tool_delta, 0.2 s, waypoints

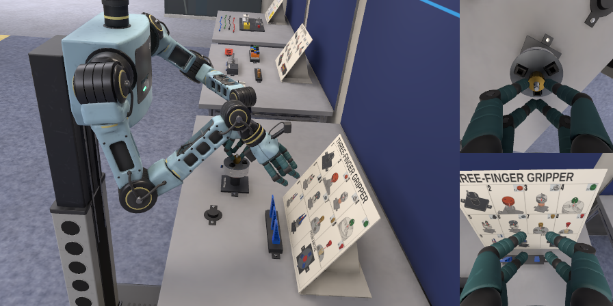R 189 576 906, 69 73 -1, -1 0 -100, 28, tips 19 -22 131, 19 22 131, -19 22 131, -19 -22 131. L 60 712 1234, -5 99 11, -91 0 -41, 19, tips 19 18 130, 19 -18 130, -19 -5 130, -19 5 130. Base. Camera 837, 3 50 87, 100 -6 0

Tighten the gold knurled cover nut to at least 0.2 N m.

R500500500500500500499i500501499m500501499r500500500 L500496499503500524485t500476489i500536480m500532476r500469477 B500500500
